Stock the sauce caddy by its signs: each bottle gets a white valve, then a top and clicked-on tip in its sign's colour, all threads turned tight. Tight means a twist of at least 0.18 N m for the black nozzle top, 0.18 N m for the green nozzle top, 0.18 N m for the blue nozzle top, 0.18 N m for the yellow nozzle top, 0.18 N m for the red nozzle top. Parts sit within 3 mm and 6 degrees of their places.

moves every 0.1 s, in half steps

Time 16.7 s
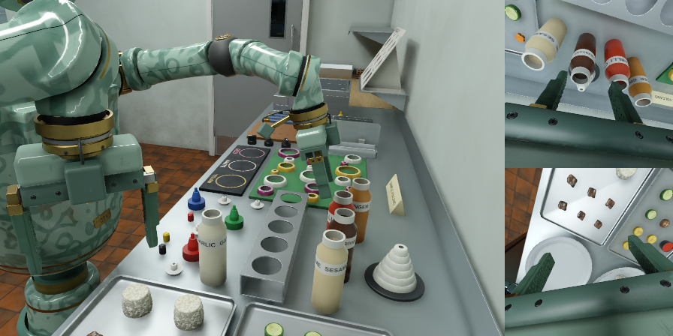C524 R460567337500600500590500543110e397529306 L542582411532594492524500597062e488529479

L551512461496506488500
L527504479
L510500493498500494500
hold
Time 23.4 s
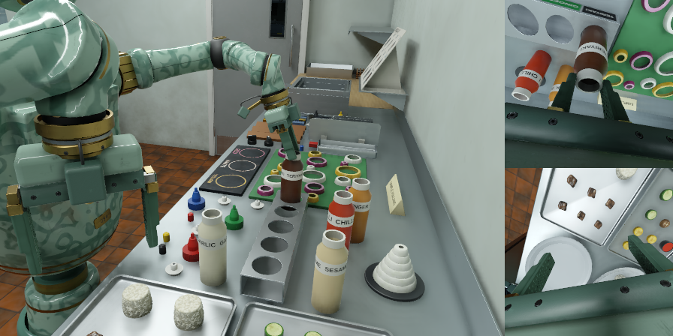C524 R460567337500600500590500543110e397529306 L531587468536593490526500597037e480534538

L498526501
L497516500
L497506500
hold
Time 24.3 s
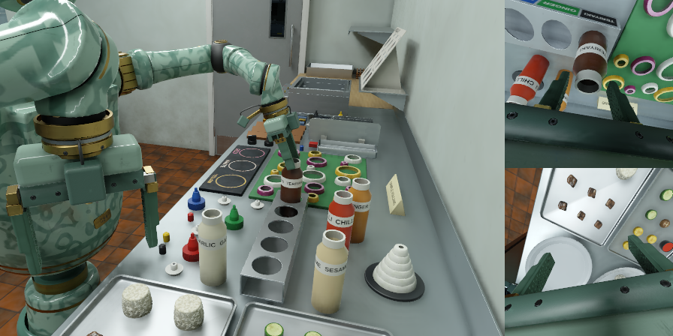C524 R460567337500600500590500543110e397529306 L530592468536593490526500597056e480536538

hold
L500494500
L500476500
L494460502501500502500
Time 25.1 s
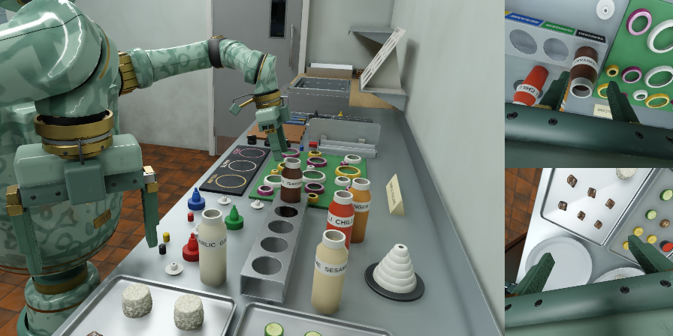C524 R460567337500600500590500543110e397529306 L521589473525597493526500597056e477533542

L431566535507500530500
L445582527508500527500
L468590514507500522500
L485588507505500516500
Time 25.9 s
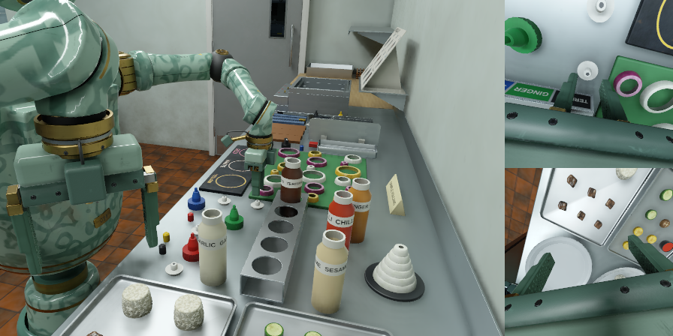C524 R460567337500600500590500543110e397529306 L509617478500600500526500597034e479544541

hold
hold
L500516500
L500536497
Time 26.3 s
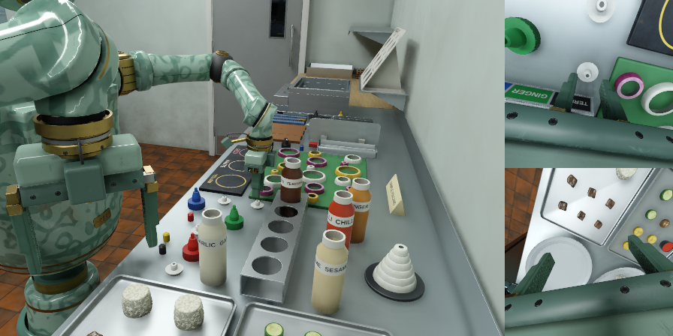C524 R459567337500600500590500543110e397529306 L509620478500600500526500597034e479544541

L499544496
L499540498
L499522498
hold
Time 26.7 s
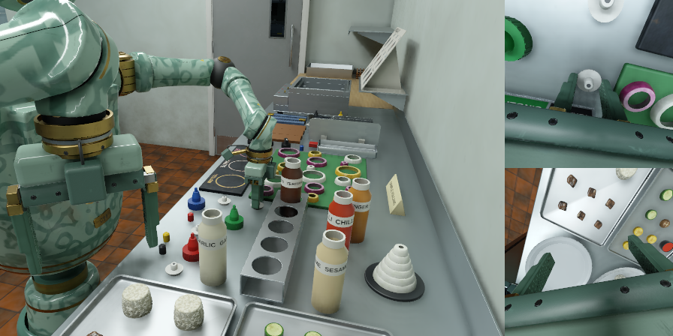C524 R460567337500600500590500543110e397529306 L509626478500600500526500597034e480548540

hold
L498500501500500500476
hold
hold
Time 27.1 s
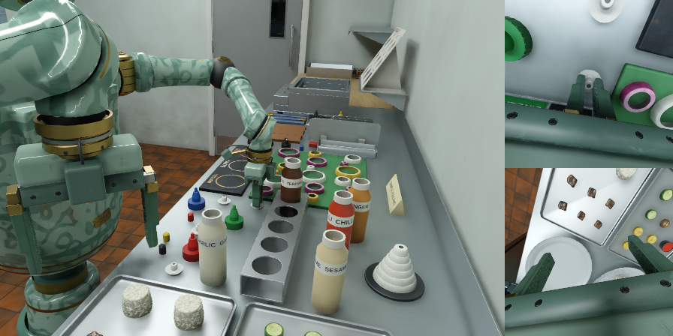C524 R460567337500600500590500543110e397529306 L509626478500600500526500597013e480548540

hold
hold
L500498500500500500496
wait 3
L498474501500494500500
L498444501500488500500
L500416500500484500500
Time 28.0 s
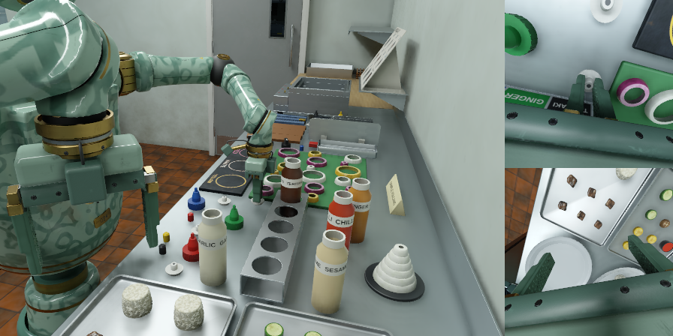C524 R460567337500600500590500543110e397529306 L509621478500600500522500598013e479546541

L500398500501482502500
L503390500501478502500
L508392497501476502500
L524398492501472502500
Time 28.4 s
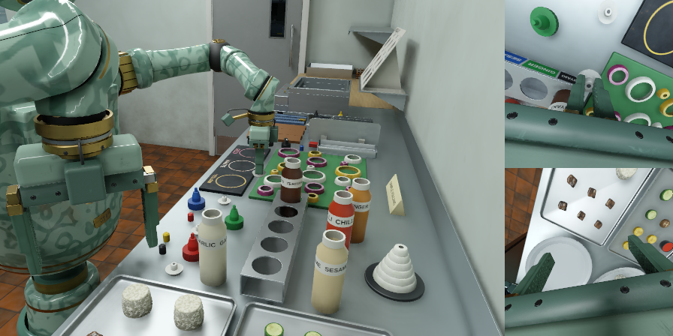C524 R460567337500600500590500543110e397529306 L509599478500600500507500600013e478535542

L542406483501468502500
L562426475502464499500
L575444470502464499500
L580460469500466500500
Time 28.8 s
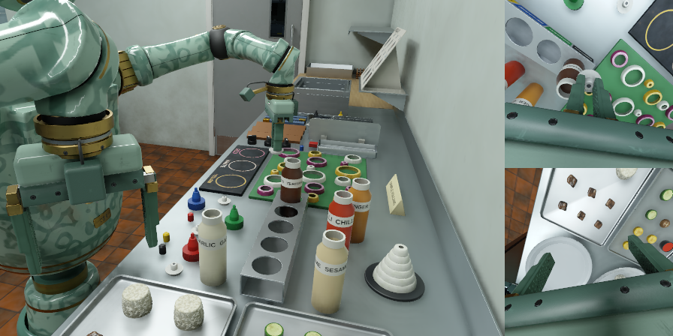C524 R460567337500600500590500543110e397529306 L521583473499600501482499598013e481525532

L575474473499468498500
L549502482500478497500
L524524492500490497500
L507524500
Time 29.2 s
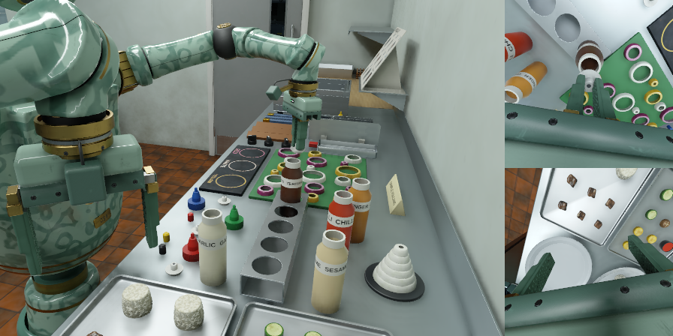C524 R460567337500600500590500543110e397529306 L533582469500600501466499594013e485525523

hold
hold
hold
L486502495
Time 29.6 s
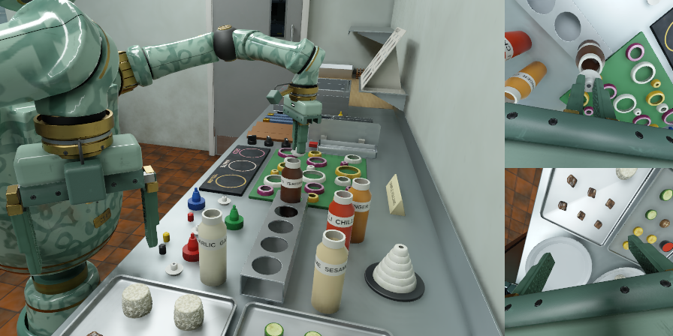C524 R460567337500600500590500543110e397529306 L533583469500600500466500594013e485525523

L477506493
L481512495
L493518498
L500522500
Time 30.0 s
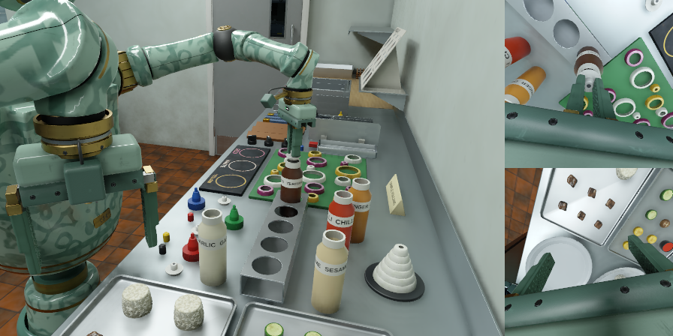C524 R459567337500600500590500543110e397529306 L530586468500600500466500594013e485526524

L500520500
L498512501
hold
hold
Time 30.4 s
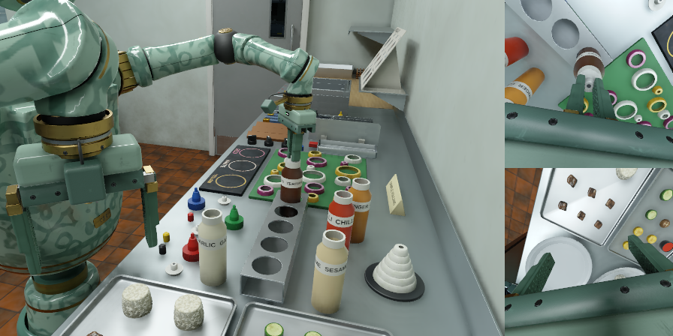C524 R459567337500600500590500543110e397529306 L530588468500600500466500594013e485528524

hold
L498502501500500500517
hold
hold
L500498500
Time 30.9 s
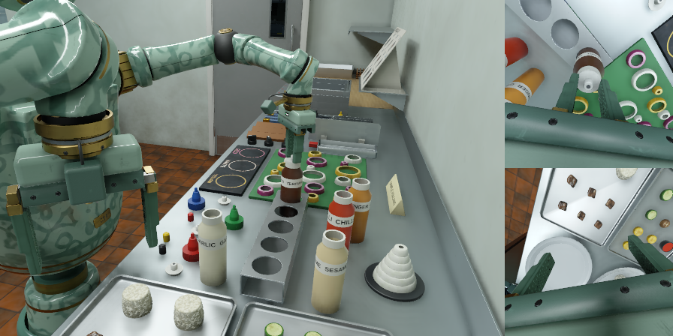C524 R460567337500600500590500543110e397529306 L530589468500600500466500594030e485528524

L500486500
L500466500
L500452500
L498452501
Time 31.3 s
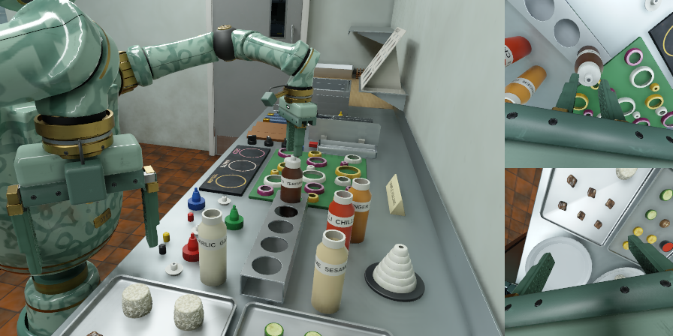C524 R460567337500600500590500543110e397529306 L530583468500600500466500594030e485525524

L498464501
L500482500
hold
hold
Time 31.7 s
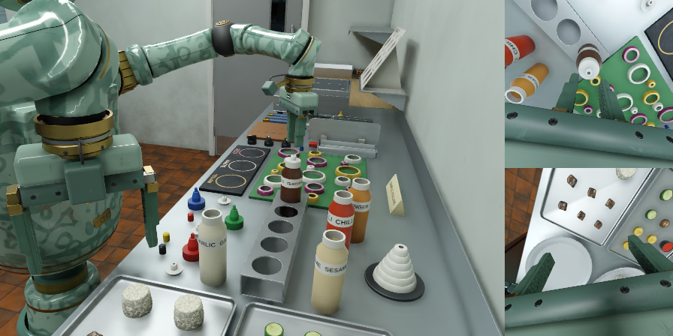C524 R460567337500600500590500543110e397529306 L530578468500600500466500594030e484522524

hold
hold
B500504500
B500509500
B500515500
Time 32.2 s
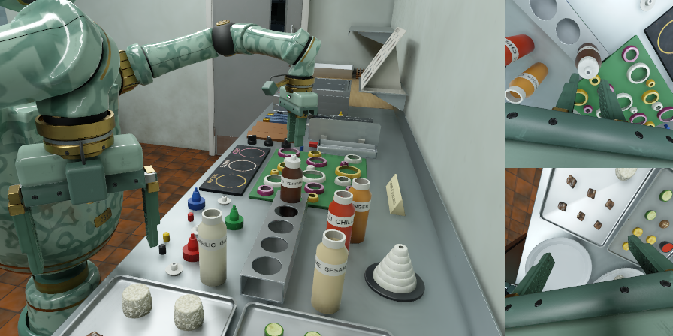C524 R460568338500600500590500543110e397529307 L530578469500600500466500594030e485523525

B500520500
B500525500
L498498501 B500530500
B500534500
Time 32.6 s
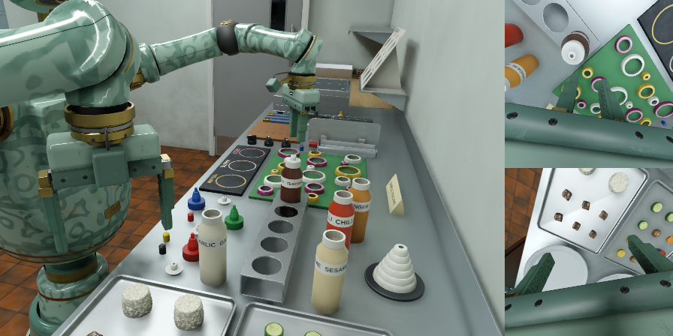C524 R463567349500600500590500543110e400529317 L533578479500600500466500594030e487522535

B499538500
B499542500
B500546500
B500551500
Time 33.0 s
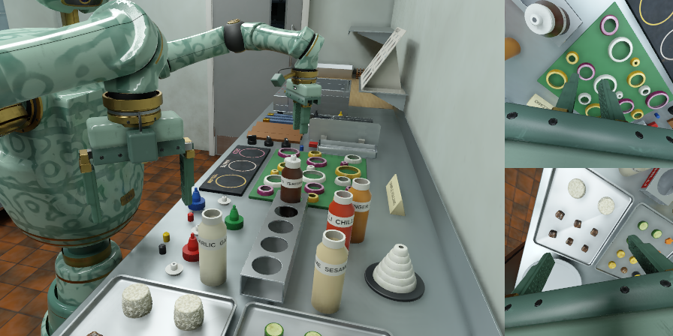C524 R467567365500600500590500543110e404529334 L537578496500600500466500594030e492522552

B499554500
B499556500
B500558500
B500561499
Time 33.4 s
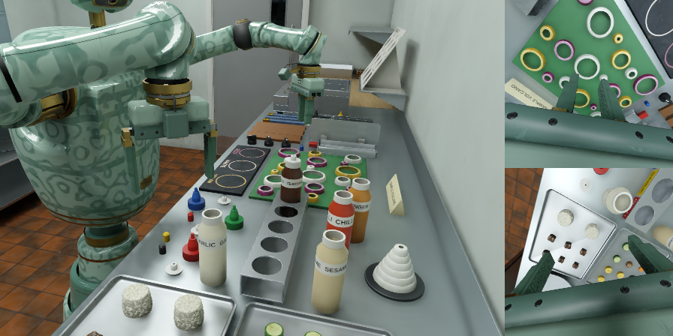C524 R473567389500600500590500543110e410529357 L543578519500600500466500594030e498522575

B500563499
B499564500
B499566500
B499567500
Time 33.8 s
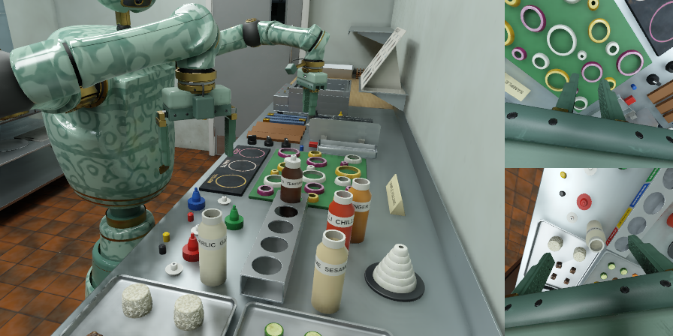C524 R479567415500600500591500543110e416529383 L550578545500600500466500594030e504522601

B500567500
B500566500
B499567500
B499566500
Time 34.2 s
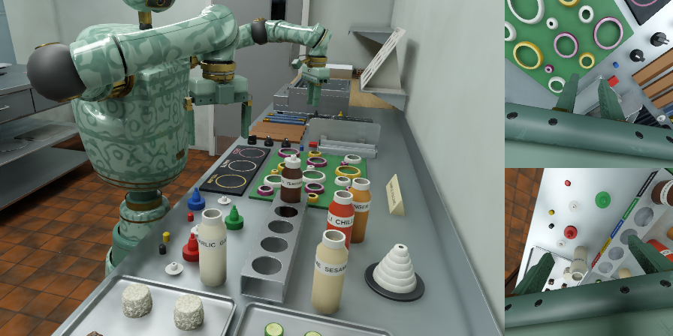C524 R487568442500600500591500543110e424529411 L557578572500600500466500594030e512522629

B499563500
B500563500
B500560500
B500557500
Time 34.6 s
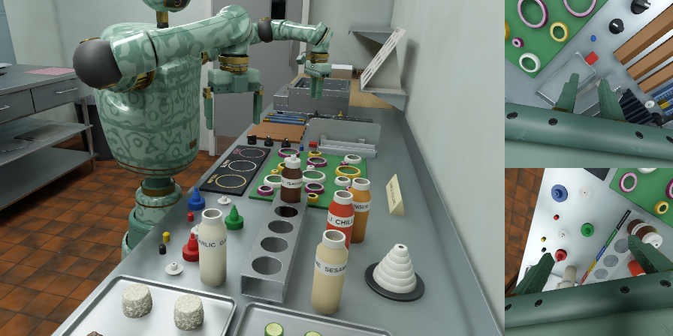C524 R493567468500600500591500543110e430529436 L564578599500600500466500594030e518522654

B499555500
B499553499
B500550499
B500545500
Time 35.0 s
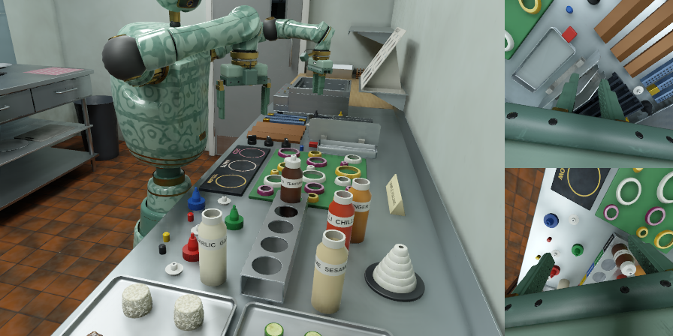C524 R498567490500600500591500542110e436529458 L569578620500600500466500594030e524522676

B500541500
B499536500
B499533500
B500528500
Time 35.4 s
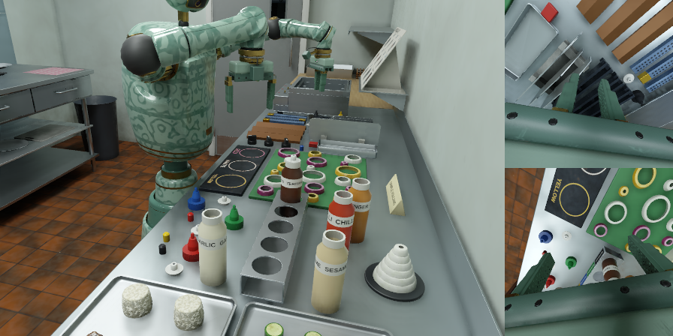C524 R503567505500600500591500542110e440529474 L573578635500600500466500594030e528522691

B500523500
B500518500
B500513500
B500508500
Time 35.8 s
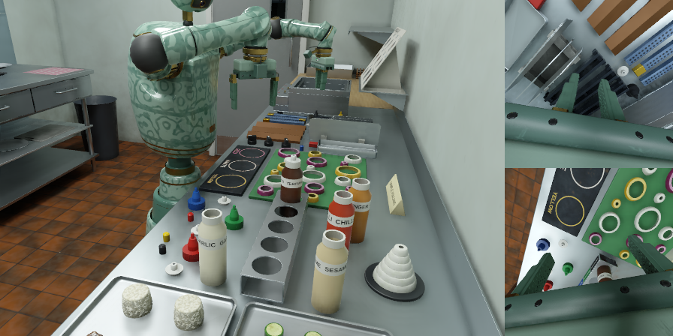C524 R505567513500600500591500542110e442529481 L575578643500600500466500594030e530522699

hold
hold
hold
hold
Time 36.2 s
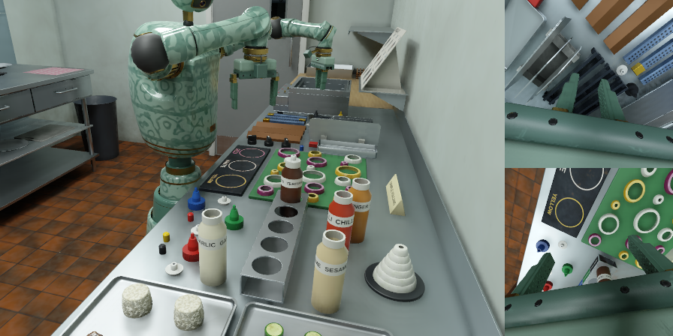C524 R505567514500600500591500542110e442529482 L575578644500600500466500594030e530522700

hold
L500502503500502500500
L502512516500512503500
L503522530498524507500
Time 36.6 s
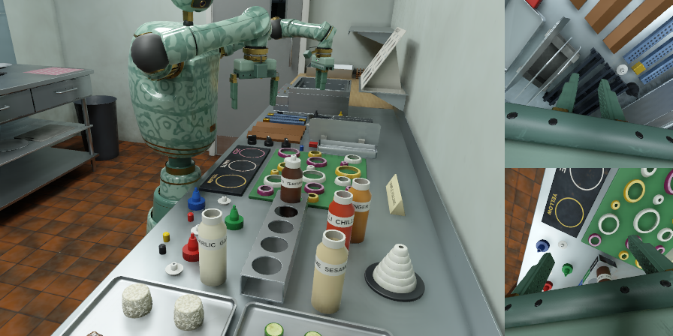C524 R505567514500600500591500542110e442529482 L576579645499600500470500595030e530523701

L506528541497532510500
L507532542497536510538
L507532542499536508500
L504532542500536510500
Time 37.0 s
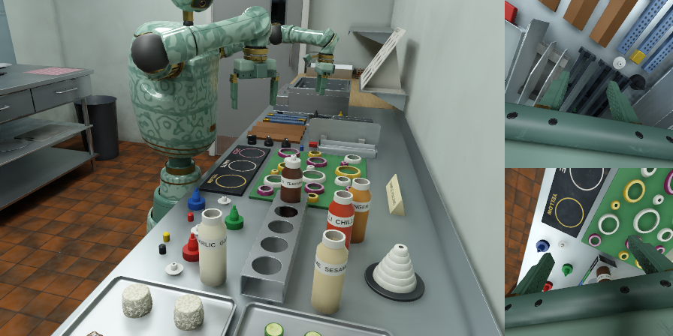C524 R505567514500600500591500542110e442529482 L577586654492600499494500600068e530530705

L506532544500534510500
L506532544502534509500
L508530544502534509500
L507532545502534509500
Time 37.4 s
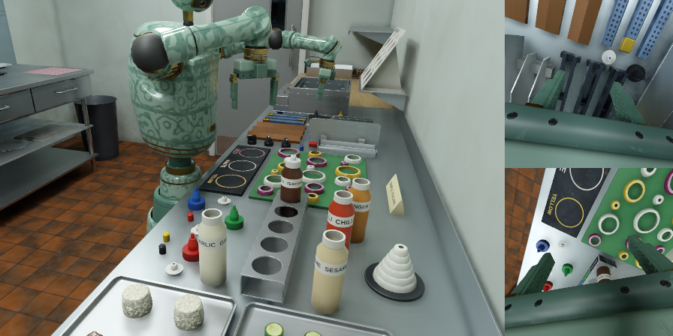C524 R505567514500600500591500542110e442529482 L579593663485599503520500598068e530535706

L506532544504536509500
L507532545504536509500
L508530544504534509500
L507532545505534506500
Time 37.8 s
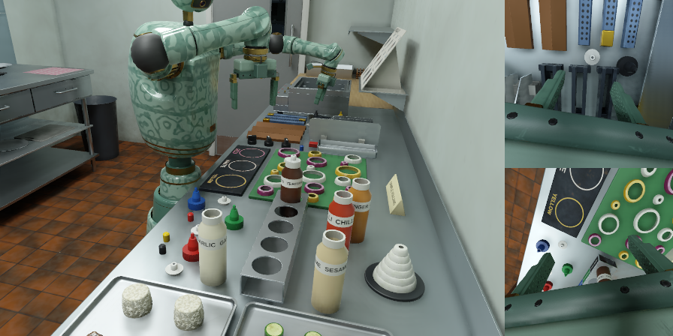C524 R505567514500600500591500542110e442529482 L580600673480597509544500590068e531540706

L507532545505536506500
L508532547506534508500
L510532546506534508500
L510530546508536507500
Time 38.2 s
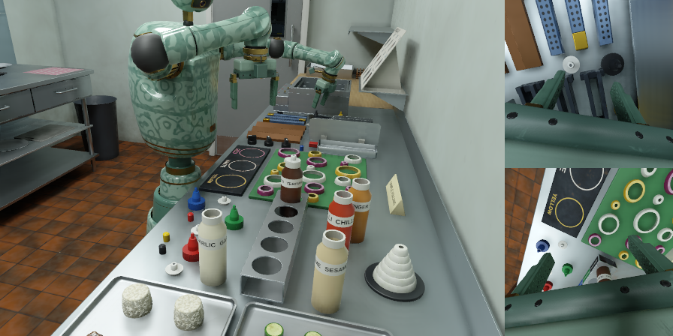C524 R505567514500600500591500542110e442529482 L582607682478596519566501576068e531545706

L510530546506536505500
L508530544508534504500
L507530542508532504500
L508524537508528504500
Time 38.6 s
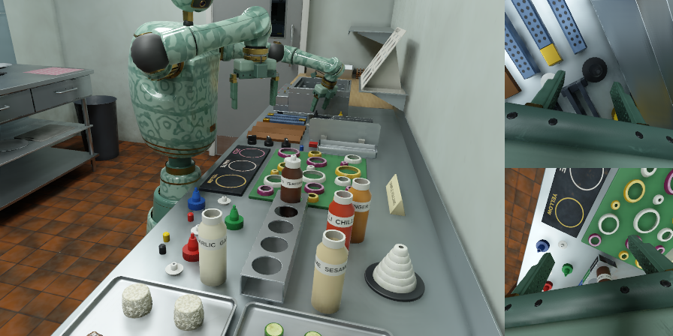C524 R505567514500600500591500542110e442529482 L584613692480594529583500556068e531550706

L505514524504516502500
hold
hold
hold
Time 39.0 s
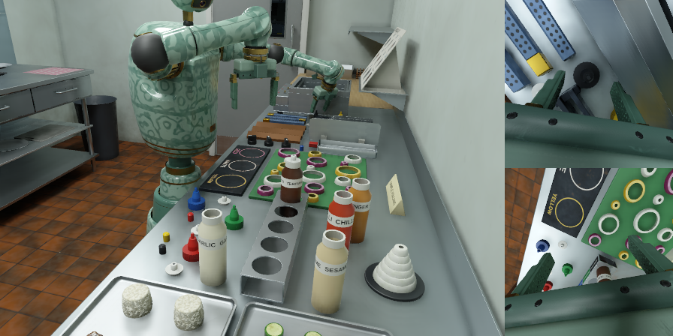C524 R505567514500600500591500542110e442529482 L585615695481593532586500550068e530551706

L497512502
L495524504
L495528506
L495526506
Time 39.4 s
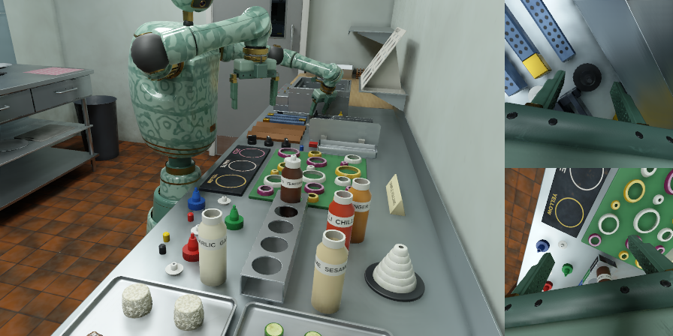C524 R505567514500600500591500542110e442529482 L584619695481593532586500550068e530553707

L494528505
L495528506
L495526506500502500500
L496524505
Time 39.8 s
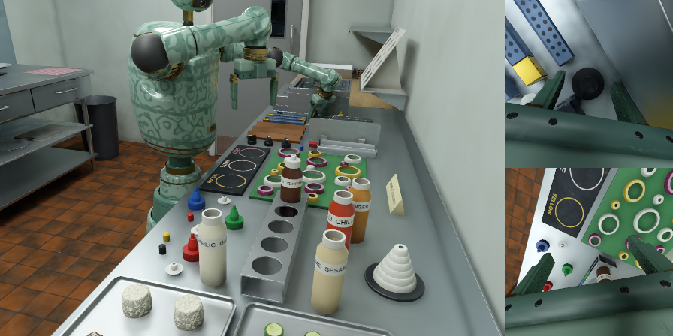C524 R505567514500600500591500542110e442529482 L583625697481593532587500550068e529556707

L497514502
hold
hold
L500498500500500500469
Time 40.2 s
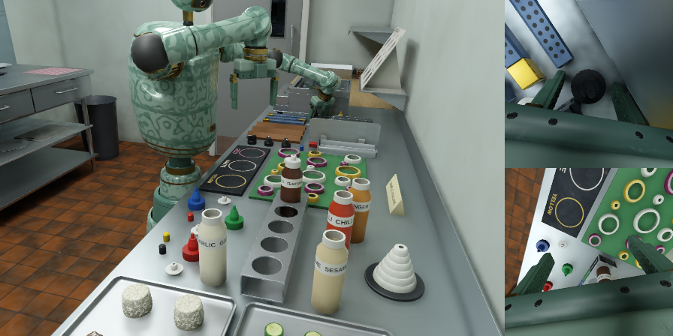C524 R505567514500600500591500542110e442529482 L583627697481593532587500550068e529557707

hold
hold
hold
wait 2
L495494504
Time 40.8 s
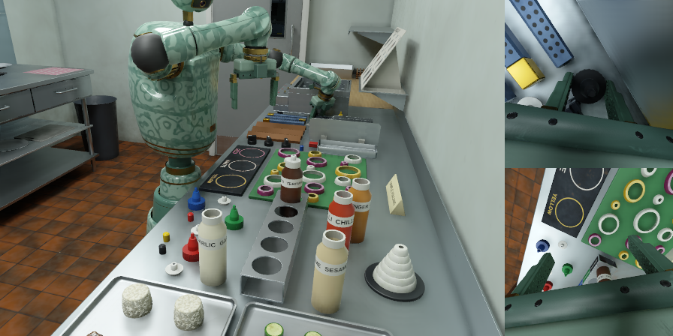C524 R505567514500600500591500542110e442529482 L583627697481593532587500550046e529557707

L492486506
L494464505
L498442501
L500420500
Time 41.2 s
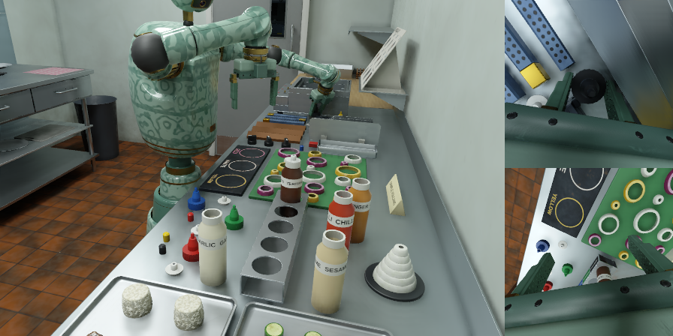C524 R505567514500600500591500542110e442529482 L582618698481593532587500550046e528553710

L499410498
L502404499
L502406499
L502404499
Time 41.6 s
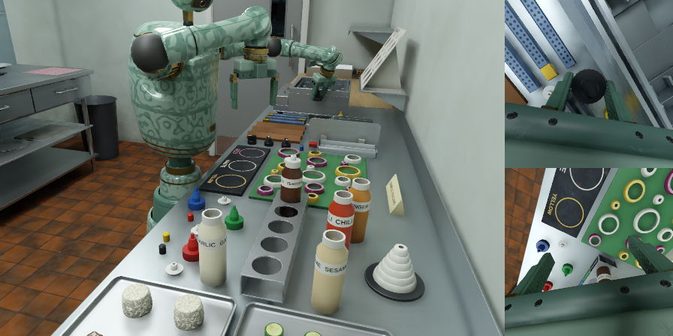C524 R505567514500600500591500542110e442529482 L582598697481593532587500550046e528544712

L502408499
L502418499
L502434499
L500462500
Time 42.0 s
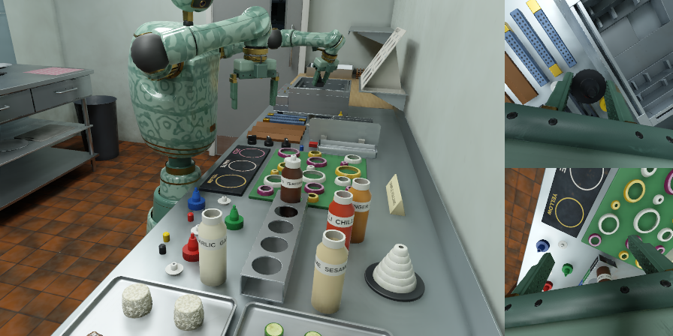C524 R505567514500600500591500542110e442529482 L583582697481593532587500550046e528535711

hold
hold
hold
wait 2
B500498500
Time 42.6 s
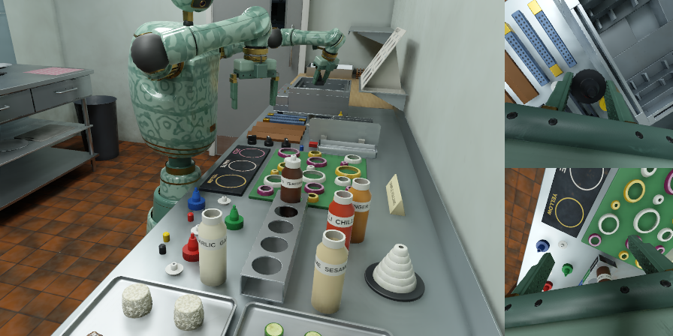C524 R505567514500600500591500542110e442529482 L583582697481593532587500550046e528534711

B499493500
B499488500
L498496497502500499500 B499483500
L498498497 B498478500
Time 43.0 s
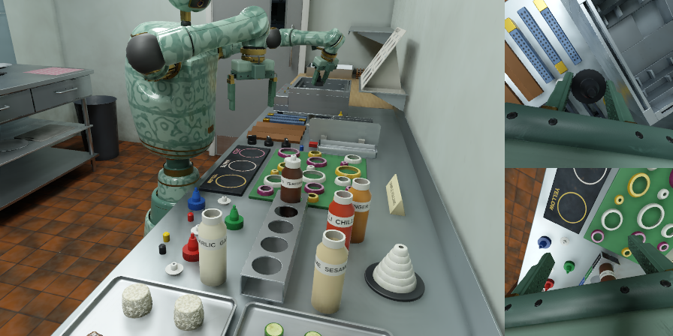C524 R503567509500600500591500542110e440529478 L581582692481593533587500550046e527534706

B498473500
B498469500
B497465500
B497461500
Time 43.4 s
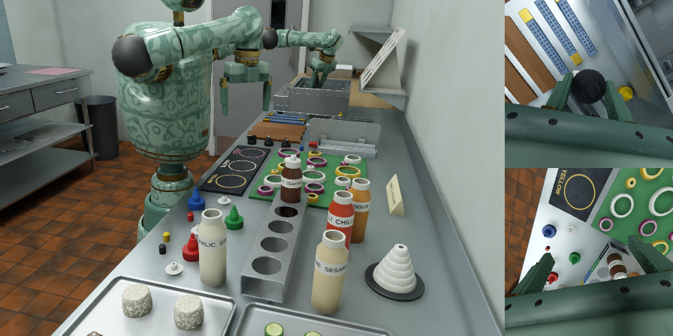C524 R498567496500600500591500542110e436529466 L576582679481593533587500550046e522534694

B497457500
L500498500 B496453500
B496451500
B496447500
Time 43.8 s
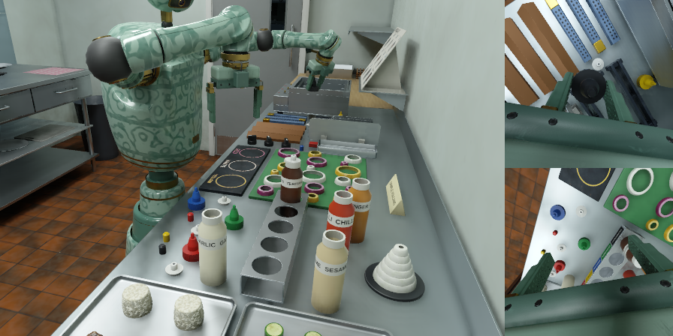C524 R492567477500600500591500542110e430529448 L569582660481593533587500550046e516534676

B495445500
B495443500
B495442500
B495439500
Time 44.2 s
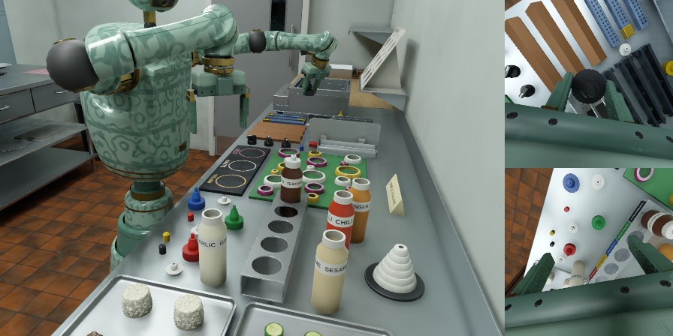C524 R483567454500600500591500542110e421529425 L561582637481593533587500550046e508534653

B495438500
B496438500
B495438500
B495439500
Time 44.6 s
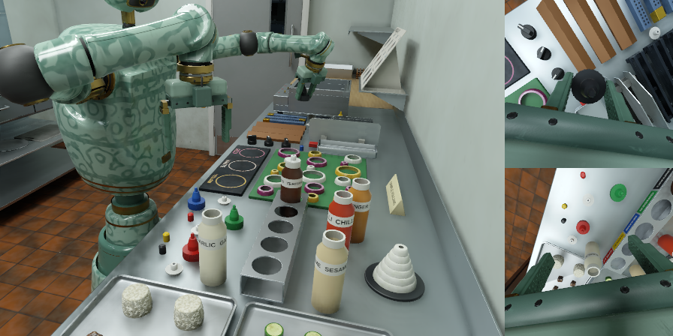C524 R475567429500600500591500542110e413529400 L552582612481593533587500550046e499534629

B495439500
B496440500
B496442500
B495444500
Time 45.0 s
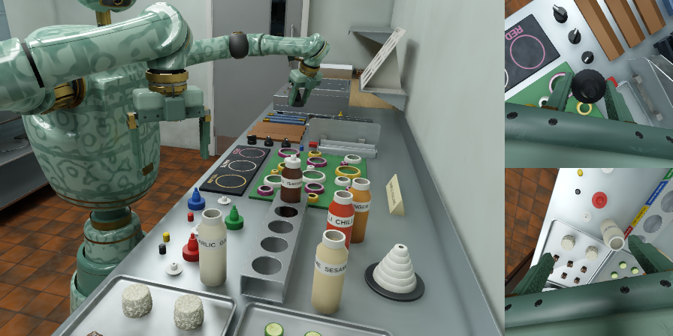C524 R466567405500600500591500542110e404529376 L544582588481593533587500550046e490534604

B495447500
B496449500
B497452500
B497455500
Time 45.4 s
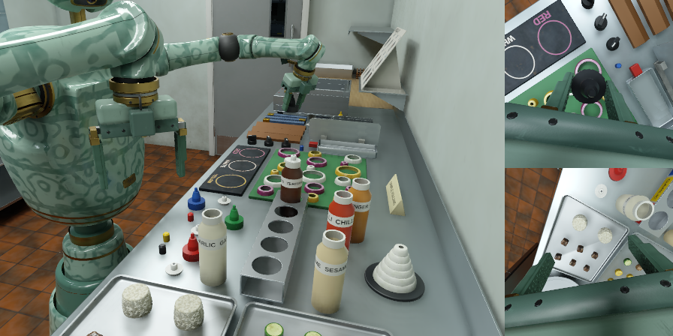C524 R459567385500600500591500542110e397529356 L537582568482593533587500550046e483534584

B497459500
B497463500
B497468500
B497471500
